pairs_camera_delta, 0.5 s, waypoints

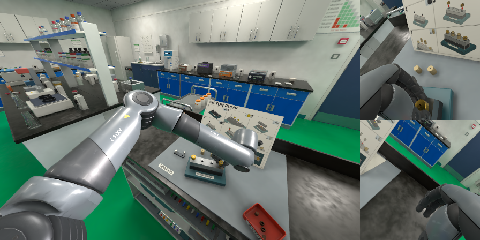R 555 233 313, -1 85 52, 59 -41 69, 56, tips 17 11 124, 27 83 125, 6 83 124, -16 83 121. L 201 204 581, 5 90 43, 42 37 -83, 15, tips 17 -30 123, 25 -61 125, 6 -61 124, -13 -40 59. Base. Camera 584, 0 -85 -52

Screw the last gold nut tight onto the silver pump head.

R: position x=+0 y=+0 z=+0 rotation rx=+0.0 ry=+0.0 rz=+0.0 grip=-1 thumb thumb_x=+0 thumb_y=+0 thumb_z=+0 index index_x=+0 index_y=+0 index_z=+0 middle middle_x=+0 middle_y=+0 middle_z=+0 ring ring_x=+0 ring_y=+0 ring_z=+0 | L: position x=+3 y=-1 z=-2 rotation rx=+0.6 ry=+54.1 rz=+32.6 grip=-15 thumb thumb_x=+1 thumb_y=-16 thumb_z=-5 index index_x=-1 index_y=+9 index_z=-3 middle middle_x=+0 middle_y=+7 middle_z=-3 ring ring_x=+0 ring_y=-2 ring_z=-2 | base forward=+0 left=+0 turn_left=+0.0
